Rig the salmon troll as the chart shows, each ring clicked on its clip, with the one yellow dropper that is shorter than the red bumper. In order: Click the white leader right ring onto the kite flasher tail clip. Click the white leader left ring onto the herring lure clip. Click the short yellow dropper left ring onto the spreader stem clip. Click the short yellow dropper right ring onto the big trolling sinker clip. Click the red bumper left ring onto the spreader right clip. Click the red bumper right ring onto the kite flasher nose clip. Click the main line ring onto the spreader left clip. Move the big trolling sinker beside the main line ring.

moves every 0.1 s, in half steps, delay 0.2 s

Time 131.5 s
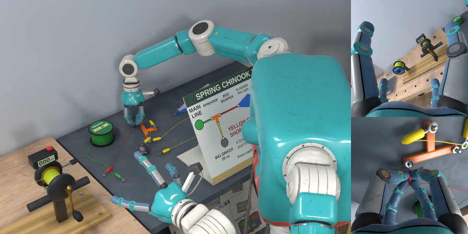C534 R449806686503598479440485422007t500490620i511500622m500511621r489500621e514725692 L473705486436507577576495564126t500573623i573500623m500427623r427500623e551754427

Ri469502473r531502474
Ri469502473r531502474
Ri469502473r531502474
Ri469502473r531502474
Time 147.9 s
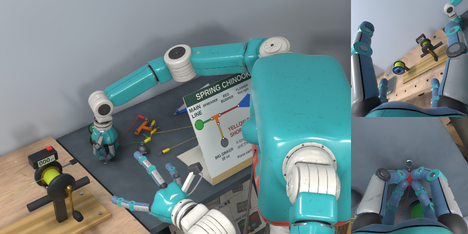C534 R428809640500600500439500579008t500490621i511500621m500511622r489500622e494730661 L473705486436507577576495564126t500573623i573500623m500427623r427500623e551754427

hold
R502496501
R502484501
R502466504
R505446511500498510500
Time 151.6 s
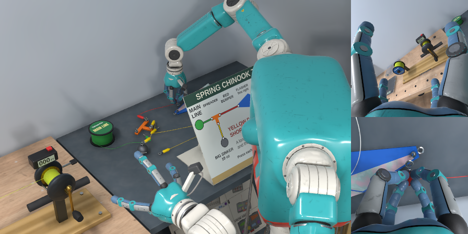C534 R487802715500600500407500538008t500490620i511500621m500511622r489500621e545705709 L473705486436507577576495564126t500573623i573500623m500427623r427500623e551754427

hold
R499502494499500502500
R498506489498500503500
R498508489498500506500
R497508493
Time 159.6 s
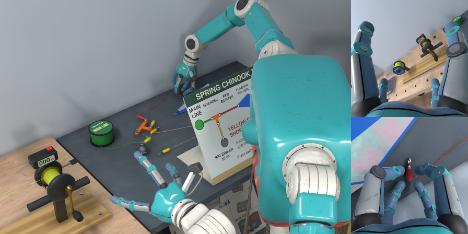C534 R491807738469595493419478555026t500480623i520500623m500520623r480500623e555708712 L473705486436507577576495564126t500573623i573500623m500427623r427500623e551754427

R497510498e489504498
Rt500499501
R498510499
Rt500498502
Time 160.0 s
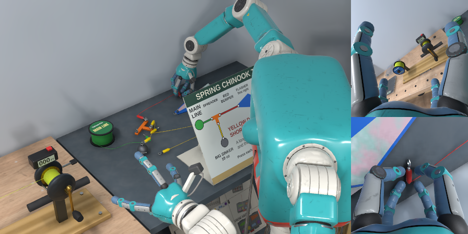C534 R490808738469595494420478556025t500482622i520500623m500520623r481500622e552710711 L473705486436506577576495564126t500573623i573500623m500427623r427500623e551754427

Rt500497502r498500501
Rt500501502i496500500m500497500r502500501
Rt500502501i495500500m500496500r503500501
Rt500503501i495500500m500496500r504500501
Rt500503501i495500500m500495500r504500501
Rt500503501i495500500m500495500r504500501
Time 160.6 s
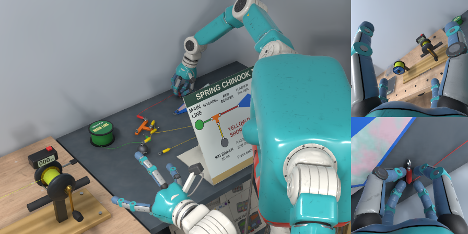C534 R490808738470595494420478556020t500485622i517500623m500518623r483500623e552710711 L473705486436506577576495564126t500573623i573500623m500427623r427500623e551754427

Rt500501501m500495500r504500501
Rt500497501i500500499m500499500r504500500
Rt500504497i489500494m500491495r507500495
Rr506500496
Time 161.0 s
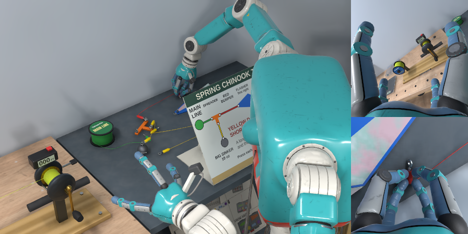C534 R490808738469595494420478556012t500489623i514500624m500514624r488500623e552710711 L473705486436506577576495564126t500573623i573500623m500427623r427500623e551754427

Rt500505498i490500496m500492496
Ri490500496m500492496r508500496
Rt500505498i489500495m500491495r510500495
Rt500506497i488500493m500489494r511500494
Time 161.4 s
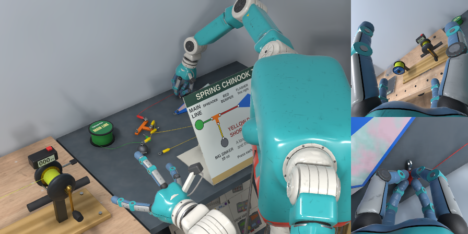C534 R490809738469595494420478556010t500489621i512500623m500512622r489500622e552710711 L473705486436506577576495564126t500573623i573500623m500427623r427500623e551754427

R502504497501498498500t500507497i487500493m500488494r512500494
R502496494508492491500t500508496i486500492m500487493r514500492
R501486491516486480500i485500492m500485492r515500492
R498482489528480466500t500509495i484500491m500484491r516500490
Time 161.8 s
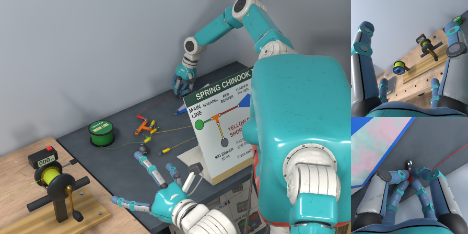C534 R490809738469595494420477555009t500490622i512500623m500512622r489500622e552710711 L473705486436506577576495564126t500573623i573500623m500427623r427500623e551754427

R498484489536474457500t500510494i483500490m500483490r517500489
R495488489537472453500t500511494i482500489m500482489r518500488
R497492491535472449500t500511493i481500488m500480488r519500487
R497496491534472446500t500512493i479500488m500479487r521500487
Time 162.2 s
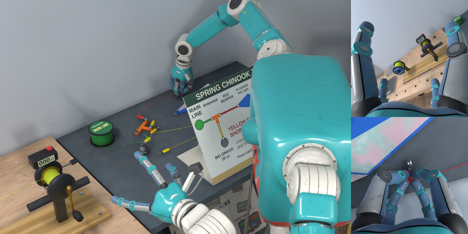C534 R490806736491599510409488539009t500490622i512500622m500512622r489500622e547707710 L473705486436506577576495564126t500573623i573500623m500427623r427500623e551754427

R495498489531472444500t500513492i478500486m500478486r522500485e419526467
R495500489526474443500i477500486m500477485e413536461
R497504491524476444500t500514491i476500485m500476484r524500483e419544455
R500510490520482453500t500515491i476500484m500475483r525500482e434548458
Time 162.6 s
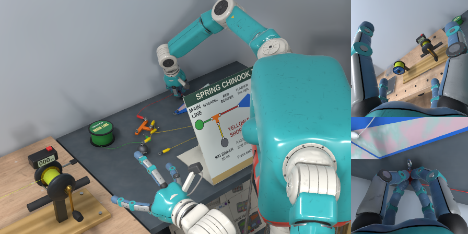C534 R490805735524590535404518520008t500491621i511500623m500512622r490500622e532711705 L473705486436507577576495564126t500573623i573500623m500427623r427500623e551754427

R500508493514488466500t500516490i475500483m500474482r526500481e451540465
R502506497506494480500t500515490i476500483m500475483r524500482
hold
Ri476500484
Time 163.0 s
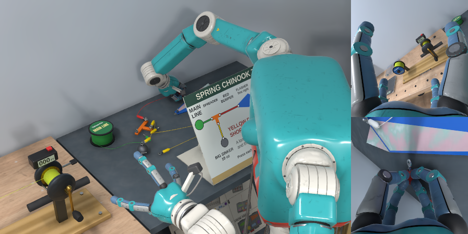C534 R490807733546572552413548511008t500491622i511500623m500512622r490500622e519719697 L473705486436507577576495564126t500573623i573500623m500427623r427500623e551754427

Rm499475483
Rt500512492i479500487m499478486r522500485
R500500500t500509495i484500491m499483490r517500489
R500502500t500506497i489500495m499489494r511500494
Rt500502499i496500498m500496498r504500498
